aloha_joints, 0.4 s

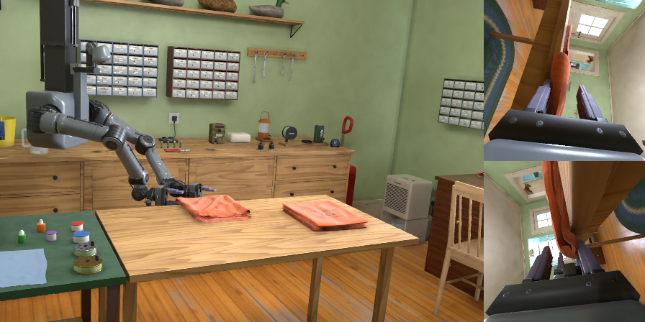R joints 84 -8 -143 77 -36 -84 90, 635 -7 20, 100 0 -1, -1 2 -100, 50. L joints 63 13 -116 48 41 -31 -1, 776 93 21, 98 -17 -1, 1 -1 100, 50. Torso joints 338. Base. Camera 1288 -2201 692, -16 97 -20, 98 17 7
[1.092, 0.230, -2.030, 0.833, 0.712, -0.539, -0.009, 0.54, 1.473, -0.137, -2.497, 1.338, -0.633, -1.468, 1.566, 0.53, 0.338, 0.000, 0.000, 0.000]

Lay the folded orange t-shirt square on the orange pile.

[1.118, 0.235, -2.059, 0.860, 0.706, -0.566, 0.010, 0.54, 1.485, -0.129, -2.491, 1.352, -0.637, -1.469, 1.565, 0.53, 0.338, 0.000, 0.000, 0.000]
